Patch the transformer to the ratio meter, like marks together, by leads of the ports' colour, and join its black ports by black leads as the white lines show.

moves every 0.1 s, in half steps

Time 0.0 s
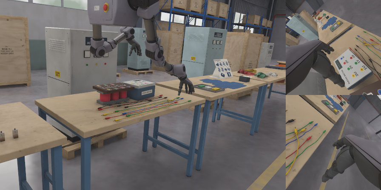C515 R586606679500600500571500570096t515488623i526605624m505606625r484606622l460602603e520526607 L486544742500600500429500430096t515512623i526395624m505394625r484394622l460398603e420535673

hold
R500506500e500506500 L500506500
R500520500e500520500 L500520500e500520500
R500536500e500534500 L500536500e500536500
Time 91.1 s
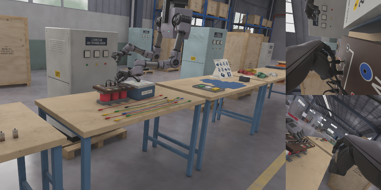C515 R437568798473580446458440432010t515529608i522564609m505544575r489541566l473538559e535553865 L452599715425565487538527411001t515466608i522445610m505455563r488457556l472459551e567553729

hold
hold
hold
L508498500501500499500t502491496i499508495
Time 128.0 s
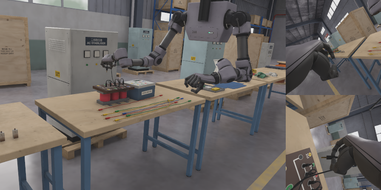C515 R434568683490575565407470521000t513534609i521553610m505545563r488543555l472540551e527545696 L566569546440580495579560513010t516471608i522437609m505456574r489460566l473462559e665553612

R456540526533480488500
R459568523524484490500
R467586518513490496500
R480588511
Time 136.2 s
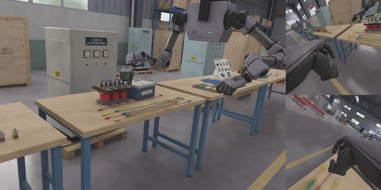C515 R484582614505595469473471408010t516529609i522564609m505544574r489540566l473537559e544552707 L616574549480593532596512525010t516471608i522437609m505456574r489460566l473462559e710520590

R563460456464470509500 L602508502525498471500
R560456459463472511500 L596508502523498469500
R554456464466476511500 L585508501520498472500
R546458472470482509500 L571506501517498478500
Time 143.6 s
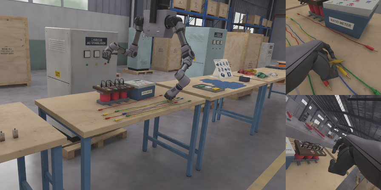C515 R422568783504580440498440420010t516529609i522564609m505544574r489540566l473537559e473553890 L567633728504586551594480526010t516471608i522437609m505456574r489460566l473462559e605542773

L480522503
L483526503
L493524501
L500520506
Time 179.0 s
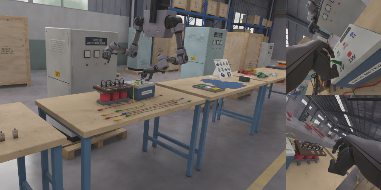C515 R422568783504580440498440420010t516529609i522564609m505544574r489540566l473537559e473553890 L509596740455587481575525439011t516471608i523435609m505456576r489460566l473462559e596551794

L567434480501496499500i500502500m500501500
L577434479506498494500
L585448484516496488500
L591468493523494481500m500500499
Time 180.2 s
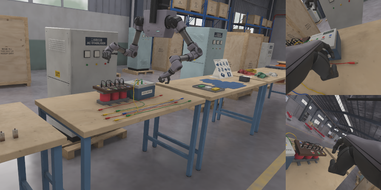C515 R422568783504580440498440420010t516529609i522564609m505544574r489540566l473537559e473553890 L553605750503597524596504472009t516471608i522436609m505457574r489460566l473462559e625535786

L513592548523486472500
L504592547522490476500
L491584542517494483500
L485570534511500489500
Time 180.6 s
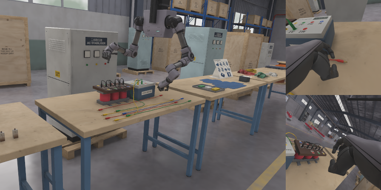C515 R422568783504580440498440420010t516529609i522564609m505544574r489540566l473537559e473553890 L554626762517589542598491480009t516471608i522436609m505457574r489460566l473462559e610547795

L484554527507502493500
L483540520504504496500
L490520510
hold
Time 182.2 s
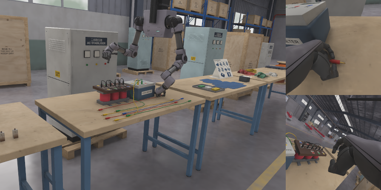C515 R422568783504580440498440420010t516529609i522564609m505544574r489540566l473537559e473553890 L550640769520588544597489478009t516471608i522437609m505457574r489460566l473462559e595552799

Lt500495500
Li500505500
Lt500497500i500505500
Lt500500499i500502499
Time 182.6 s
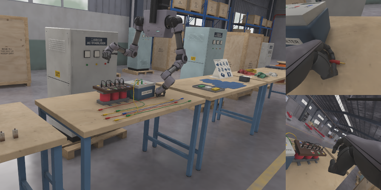C515 R422568783504580440498440420010t516529609i522564609m505544574r489540566l473537559e473553890 L550640769520588544597489478002t516467609i522442610m505457574r489460566l473462559e595552799

Lt501494497i500507496m500500498r500500498l500500499
Lt501488494i499512493m500500497r500500497l500500497
Lt502486494i499513493m500500497r500500497
L500496500t502488495i499510495m500500497r500500497
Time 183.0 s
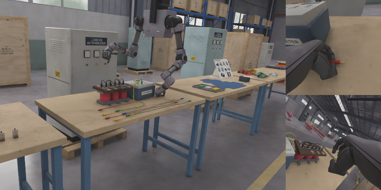C515 R422568783504580440498440420010t516529609i522564609m505544574r489540566l473537559e473553890 L550640769520588544597489478000t515466608i522445608m505457571r489460563l473462556e595552799

L500492500t502493497i500506497m500500497r500500497l500500498
L500484500t502494498i500505498m500500497r500500497l500500498
L500478500m500500497r500500497l500500498
L500484500m500500497r500499497l500499498
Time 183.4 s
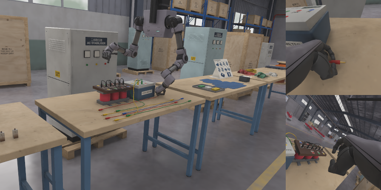C515 R422568783504580440498440420010t516529609i522564609m505544574r489540566l473537559e473553890 L550637769520588544597489478000t515466608i522445609m505456568r489460559l473462554e597552800

Lm500500497r500499497l500499498
hold
Lm500499497r500499499l500499498
L500496500
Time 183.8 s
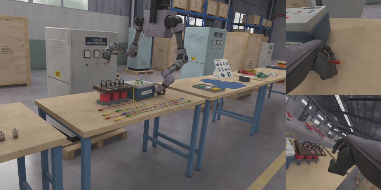C515 R422568783504580440498440420010t516529609i522564609m505544574r489540566l473537559e473553890 L550636769520588544597489478000t515466608i522445609m505456564r488459557l473461552e597552800

L500480500
L500458500
L497436497499500504500r500499499l500499499
L496420496496504507500
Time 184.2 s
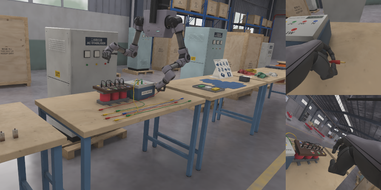C515 R422568783504580440498440420010t516529609i522564609m505544574r489540566l473537559e473553890 L549628768519588543597489478001t515466608i522445609m505455563r488458556l472460551e602550801

L492404494490510515500t502492496i500507496
L486394494484514524500t502491496i500508496
L482394493480516528500t502489495i499509495
L476396493478518532500t502488494i499510494
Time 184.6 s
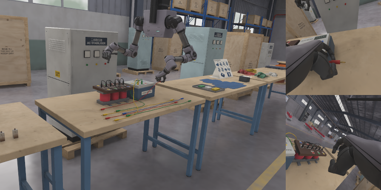C515 R422568783504580440498440420010t516529609i522564609m505544574r489540566l473537559e473553890 L546603766507596528594503467000t515466608i522445609m505455563r488457556l472460550e616544800

L473406493478520532500t502487493i499511493
L473416490478520532500t503486493i499512493
L470422490477520534500i499513492
L472432488478518532500
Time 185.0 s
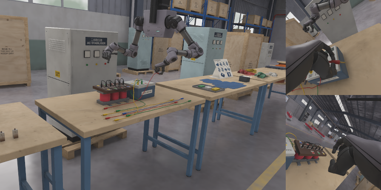C515 R422568783504580440498440420010t516529609i522564609m505544574r489540566l473537559e473553890 L540587764490598514587516454000t514465608i522445609m505455563r488457556l472460550e628534792

L468440487478518532500
L466446485477520534500
L463452485477520534500
L463456485477518534500
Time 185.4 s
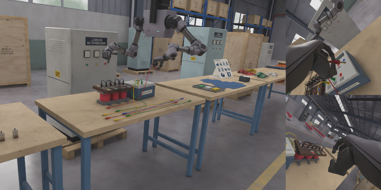C515 R422568783504580440498440420010t516529609i522564609m505544574r489540566l473537559e473553890 L531574760464593499572527436000t514465608i522445609m505455563r488457556l472460550e633526783

L461462482477518534500
L459470481477520531500
L455476479477520531500
L451478481477520534500t503490496i499509495m500499499
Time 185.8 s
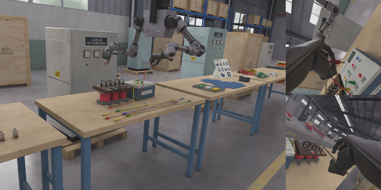C515 R422568783504580440498440420010t516529609i522564609m505544574r489540566l473537559e473553890 L520567756442581491555530422000t514465608i522445609m505455563r488457556l472460550e630528780

L449486479477518534500t503494498i500506498
L447496477477518531500i500506497
L455524479481514524500
L469554485488508514500
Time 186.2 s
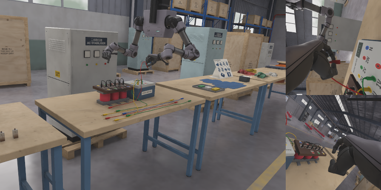C515 R422568783504580440498440420010t516529609i522564609m505544574r489540566l473537559e473553890 L510568751426566487539527412001t515466609i522445609m505454562r488457556l472460550e618539782

L483582494494504508500
L494596500t501492496
L501590501t501491495i499508495
L503576500500500497500t502489495i499509494m500500501
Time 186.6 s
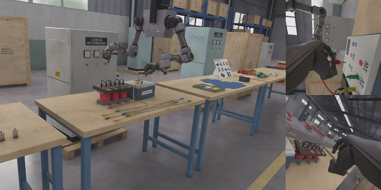C515 R422568783504580440498440420010t516529609i522564609m505544574r489540566l473537559e473553890 L508586751424563487537527411001t515466609i522445609m505454562r488457556l472460550e608547790

L501558499t502488495i499511494
L500540500t503487494i499512493
L500522500t503488495i499510494
Lt502492497i499507496m500500499
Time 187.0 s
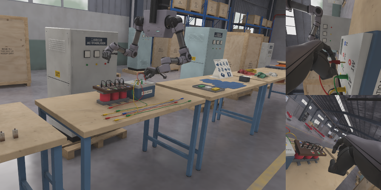C515 R422568783504580440498440420010t516529609i522564609m505544574r489540566l473537559e473553890 L508595751424564487537527411001t514465609i522445609m505454563r488457556l472460550e603549792

Lt502493497i499506497
hold
hold
hold
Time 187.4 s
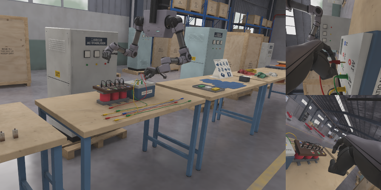C515 R422568783504580440498440420010t516529609i522564609m505544574r489540566l473537559e473553890 L508595751424564487537527411001t515466609i522445609m505455562r488457556l472460550e603549792

hold
hold
hold
hold
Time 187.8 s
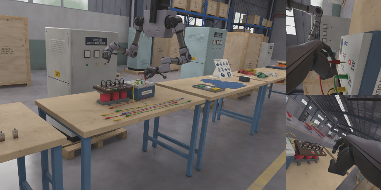C515 R422568783504580440498440420010t516529609i522564609m505544574r489540566l473537559e473553890 L508595751425564487538527411001t515466609i522445609m505455562r488457556l472460550e603549792

hold
hold
hold
hold
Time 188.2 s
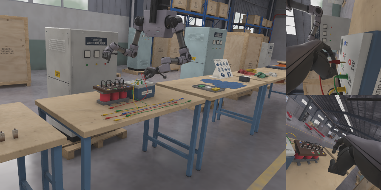C515 R422568783504580440498440420010t516529609i522564609m505544574r489540566l473537559e473553890 L508595751425564487538527411001t515466609i522445609m505455562r488457556l472460550e603549792

hold
L501512501
L503522503
L500518503
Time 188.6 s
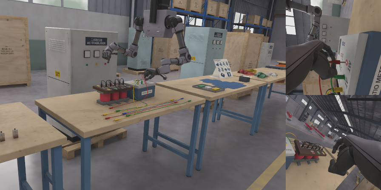C515 R422568783504580440498440420010t516529609i522564609m505544574r489540566l473537559e473553890 L509598751424564487537527411001t515466609i522445609m505455562r488457556l472460550e602549793

L497508500
L496504499
L494502500
L496502501
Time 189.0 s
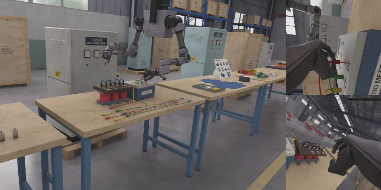C515 R422568783504580440498440420010t516529609i522564609m505544574r489540566l473537559e473553890 L508599751424564487537527411001t515466609i522445609m505455562r488457556l472460550e601550793

L496504501
L500504500
L503502500
L510502499
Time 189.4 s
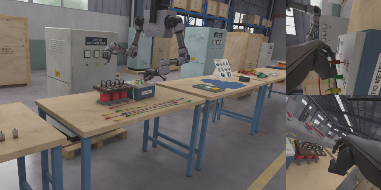C515 R422568783504580440498440420010t516529609i522564609m505544574r489540566l473537559e473553890 L508599751424564487538527411001t515466609i522445609m505455562r488457556l472460550e600550793

L513502499
hold
Li499507496m500500501
Lt503491496i500508495
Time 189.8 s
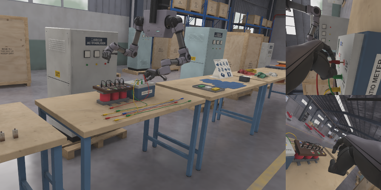C515 R422568783504580440498440420010t516529609i522564609m505544574r489540566l473537559e473553890 L509599751424564487538527411001t514466609i522445609m505455562r488457556l472460550e602549793

Lt503489495i499510494
L503500500t503488494i499511493
Lt503487493i499512492
Lt503488494i499511493
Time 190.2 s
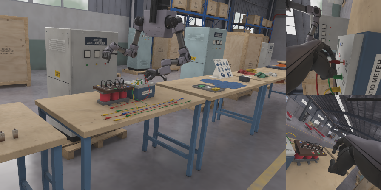C515 R422568783504580440498440420010t516529609i522564609m505544574r489540566l473537559e473553890 L509599751424564487538527411001t514466609i522445609m505454563r488457556l472460550e602549793

Lt503492497i500507496m500500499
Lt503493497i500506496
hold
L503500500t502491496i499508495
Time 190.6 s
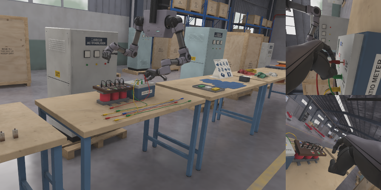C515 R422568783504580440498440420010t516529609i522564609m505544574r489540566l473537559e473553890 L509599751424564487538527411001t515466609i522445609m505454562r488457556l472460550e602549793

L508500500501500496500
L511500500502500493500m500500501
L508502500503500492500t503491496
L504504499506498489500i499508496
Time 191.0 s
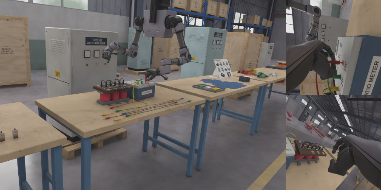C515 R422568783504580440498440420010t516529609i522564609m505544574r489540566l473537559e473553890 L511600751427568488539526412001t514466609i522445609m505455563r488457556l472460550e603549792

L501504499507498485500
L500506500509498480500t503489495i499510495
L499508501512498475500t503487494i499511493
L499508501513498471500t504485493i499513492
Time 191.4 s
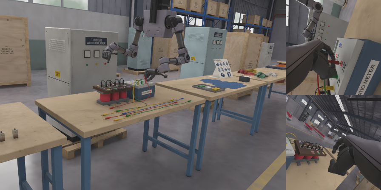C515 R422568783504580440498440420010t516529609i522564609m505544574r489540566l473537559e473553890 L511601751440580493545526414000t513465608i522445610m505454563r488457555l472460550e599550793

L499506501515498469500t505484492i499515490
L497506503515498469500t506482490i499517488
L500506503515498466500t506481489i499518487
L504508504512498475500
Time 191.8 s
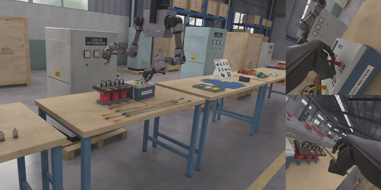C515 R421568783504580440498440420010t516529609i522564609m505544574r489540566l473537559e473553890 L511602751459591500552523418000t510465608i522445610m505455563r488457555l472460550e590552792

L507512504
L508516506
L508520506
L508524506
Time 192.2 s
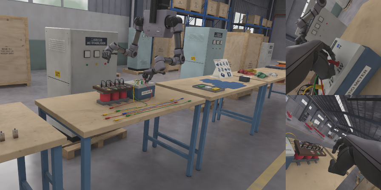C515 R422568783504580440498440420010t516529609i522564609m505544574r489540566l473537559e473553890 L512604751461592501552523418000t510464608i522445610m505454562r488457555l472460550e588553792

L513526507
L511522509
hold
R503502503
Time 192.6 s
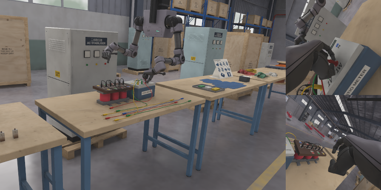C515 R421568782504580440498440420010t516529609i522564609m505544574r489540566l473537559e473553890 L512605751460592501552523418000t509464608i522445610m505454562r488457555l472460550e588553792

hold
Lm500501501
L507512504t508485492i499515489m500501502r500501502l500501502
L501502501t507495497i500504495m500502506r500501505l501502505
L499500499t506504500i501494499m500502507r501504507l500501506
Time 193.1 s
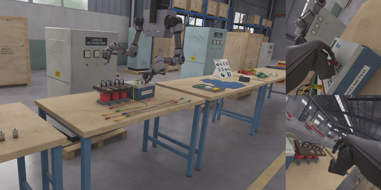C515 R422569783504580440498440420010t516529609i522564609m505544574r489540566l473537559e473553890 L512605751461592501552523418000t510464608i522445610m505454563r488458557l472461552e588553792

L500500500t505507500i501492499m500502508r500503507l500502507
L507490496t503508501i501492500m500501507r500501507
L517474492499498501500t501505501m500500506r500499507
L527450488497496503500t500501500i500499500m500499509r500499506
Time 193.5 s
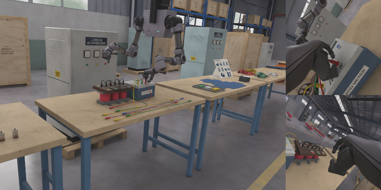C515 R422568783504580440498440420010t516529609i522564609m505544574r489540566l473537559e473553890 L514602750461592501553523418010t516472608i522436609m505457571r489460566l473463559e591552791

L531428486499496501500m500500506r500499501
L523410486501492501500m500500502r500500498
L507398487507486502500m500500498
L485410484511474503500
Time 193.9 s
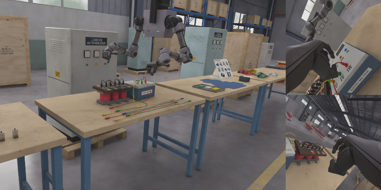C515 R422568783504580440498440420010t516529609i522564609m505544574r489540566l473537559e473553890 L518583747461592499558524422010t515471608i522436609m505456576r489460567l473463559e605546783

L462438478515462507500
L447464474518456510500
L441478468521454510500
L443486464521454510500
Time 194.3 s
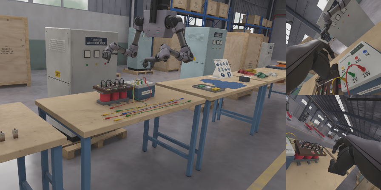C515 R422569783504580440498440420010t516529609i522564609m505544574r489540566l473537559e473553890 L508574742457590498577536447010t515471608i522436609m505456575r489460566l473463559e604546782

L444488462521456513500
L445490461520456514500
L448490461521456516500
L451490464521460516500
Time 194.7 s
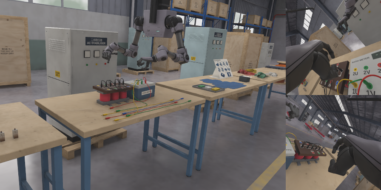C515 R422568783504580440498440420010t516529609i522564609m505544574r489540566l473537559e473553890 L496571733449586497584550481010t515471608i522436609m505456575r489460566l473463559e595550786

L452490465521462516500
L459490470520468514500
R497500500 L469492477515474513500
L482496487508484509500
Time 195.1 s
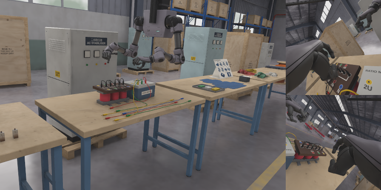C515 R422569783504580440498440420010t516529609i522564609m505544574r489540566l473537559e473553890 L487568727440580497580560509010t515471608i522436609m505456575r489460566l473463559e587553790

L492500494
L499500499500498500500
hold
hold
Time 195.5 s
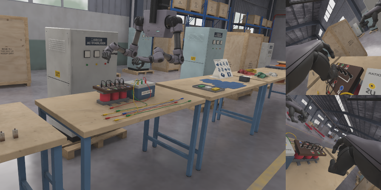C515 R421569783504580440498440420010t516529609i522564609m505544574r489540566l473537559e472553890 L486568726440580496579560512010t515471608i522436609m505456575r489460566l473463559e586553791

hold
B501502498
B505506492
B510511484
